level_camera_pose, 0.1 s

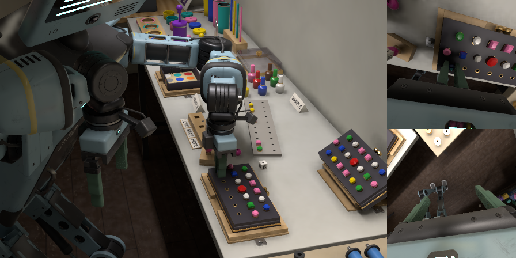R -153 567 804, 0 100 0, -24 0 -97, 110. L 67 773 1140, 0 100 0, 23 0 -97, 14. Base. Camera 827, 0 50 87, 100 0 0
R462642451500600500476500403110 L517693535500600500523500403014 B500500500

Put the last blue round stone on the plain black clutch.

L517693535500600500522500403024
